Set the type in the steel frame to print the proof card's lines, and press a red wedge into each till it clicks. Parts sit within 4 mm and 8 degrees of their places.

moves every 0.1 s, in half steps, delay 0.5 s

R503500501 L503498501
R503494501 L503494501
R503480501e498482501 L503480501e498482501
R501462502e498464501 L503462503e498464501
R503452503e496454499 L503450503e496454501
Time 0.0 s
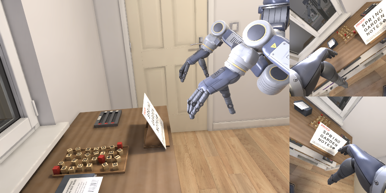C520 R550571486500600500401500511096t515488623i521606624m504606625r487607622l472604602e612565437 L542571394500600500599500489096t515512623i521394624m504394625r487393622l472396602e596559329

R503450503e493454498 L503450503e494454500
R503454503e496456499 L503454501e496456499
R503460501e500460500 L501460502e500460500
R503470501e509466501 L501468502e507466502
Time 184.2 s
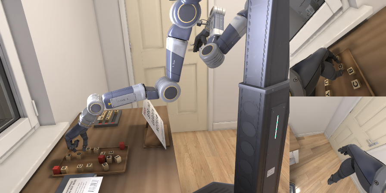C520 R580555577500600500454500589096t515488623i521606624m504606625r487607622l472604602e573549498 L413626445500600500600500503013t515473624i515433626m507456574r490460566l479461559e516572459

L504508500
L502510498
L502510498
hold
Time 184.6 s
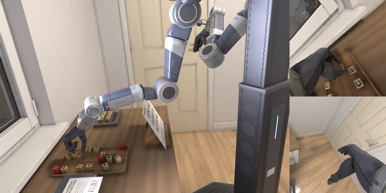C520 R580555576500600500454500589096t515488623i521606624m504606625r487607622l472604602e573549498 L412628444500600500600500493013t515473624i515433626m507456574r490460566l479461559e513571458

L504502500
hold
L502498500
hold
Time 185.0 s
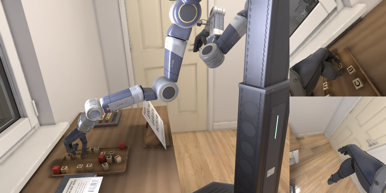C520 R580555577500600500454500589096t515488623i521606624m504606625r487607622l472604602e573549498 L412631444500600500600500493013t515473624i515433626m507456574r490460566l479461559e513571458

hold
Lt500495500i500506500
hold
Li500506499
Lt501500500
Lt501494498i501508497m500500499r500500499l500500499
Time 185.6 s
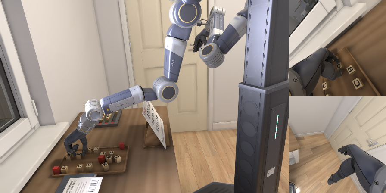C520 R580555577500600500454500589096t515488623i521606624m504606625r487607622l472604602e573549498 L412631444500600500600500493013t515473624i515433626m507456574r490460566l479461559e513571458

Lt501487496i502513496m500500497r500500497l500500497
L502494500t501483495i502515495l501500497
L502474500m500500497r500500497
L505454506m500500497r500500497l501499498
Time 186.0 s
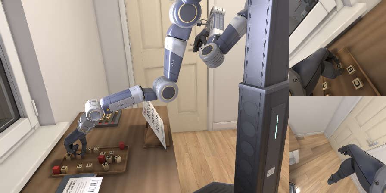C520 R580555577500600500454500589096t515488623i521606624m504606625r487607622l472604602e573549498 L412631444500600500600500493008t515470625i515438626m507456574r490460566l479461559e513571458

L511436531500500502500m500500497l500500498
L520432562500500504500m500500497r500500497l500500498
L529454592501498506500m500500497l500500498
L534480611501498506500m500500497r500499497l500499498
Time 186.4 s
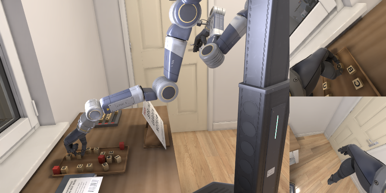C520 R580555577500600500454500589096t515488623i521606624m504606625r487607622l472604602e573549498 L412630444500600500600500493006t515469624i516439625m507456571r490460563l479461557e513571458

L535494621500498504500
L535498621500498504500m500500497r500499498l500499498
L535500619500500504500
L535500619501500506500
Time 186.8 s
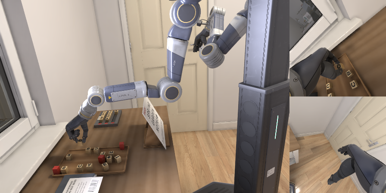C520 R580555577500600500454500589096t515488623i521606624m504606625r487607622l472604602e573549498 L416617457497600500600503494006t515469624i515439625m507456567r490460560l479460554e520573460

L537500621501498506500m500499499r500499499l500499499
L537498621502498504500
L535498621502498504500
L535498621500498504500
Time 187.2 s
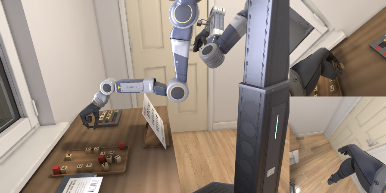C520 R580555577500600500454500589096t515488623i521606624m504606625r487607622l472604602e573549498 L422616480494600499600506495006t515469624i515439625m507456564r490459557l478459552e526574461

L535498621501500506500e467492529
L535500617501500506500
L534508609500498504500
L531516600502498504500
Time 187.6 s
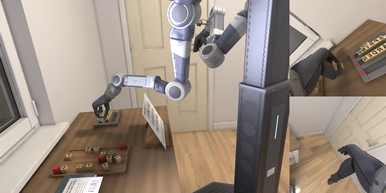C520 R580555577500600500454500589096t515488623i521606624m504606625r487607622l472604602e573549498 L429617506490600500599509496007t515469624i515439625m507455563r490458556l478458551e528574462

L520528564
L511532529
L505520508
L504504500500500502500
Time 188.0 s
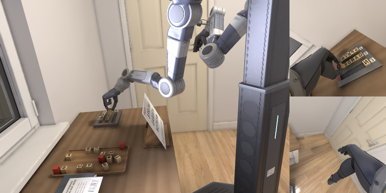C520 R580555577500600500454500589096t515488623i521606624m504606625r487607622l472604602e573549498 L436617533486599499599514497007t515469624i515439625m507455563r490458556l478458551e521572469

hold
hold
L502500500
L500504500
